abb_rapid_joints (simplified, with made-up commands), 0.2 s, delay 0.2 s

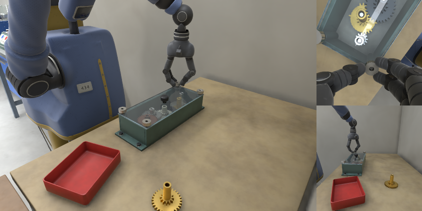R joints 151 0 -112 113 -41 47 5, 482 210 923, -1 -1 -100, -88 -47 1, 15, tips 0 -18 175, 15 20 177, -15 19 177. Torso joints 354. Base. Camera 1000 -501 1283, -58 65 -48, 74 67 0
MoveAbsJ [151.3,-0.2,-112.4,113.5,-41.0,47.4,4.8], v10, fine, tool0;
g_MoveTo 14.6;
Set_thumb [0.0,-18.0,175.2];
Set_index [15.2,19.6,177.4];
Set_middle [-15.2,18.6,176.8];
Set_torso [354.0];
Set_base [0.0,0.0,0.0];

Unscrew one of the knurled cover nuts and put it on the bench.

MoveAbsJ [156.2,-2.3,-117.7,113.7,-31.6,48.6,-40.6], v150, fine, tool0;
g_MoveTo 0.1;
Set_thumb [0.0,7.9,161.7];
Set_index [15.2,-3.2,168.2];
Set_middle [-15.2,-1.6,168.7];
Set_base [-0.2,0.1,0.0];
